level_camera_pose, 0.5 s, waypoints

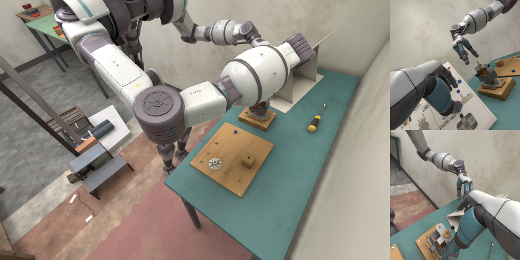R 246 515 675, -13 99 9, 24 -6 97, 82, tips 21 -11 152, 21 127 154, 9 55 92. L 308 567 872, 22 79 -57, -27 61 74, 40, tips 21 -28 153, 30 -88 154, 6 -89 154. Base. Camera 1524, -9 76 65, 99 12 0
R561629419487599509524494597082t500500500i500500500m500500500 L577642468522579443473561574040t500500500i500500500m500500500 B500500500

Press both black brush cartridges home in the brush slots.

R560631417482597514555498584081
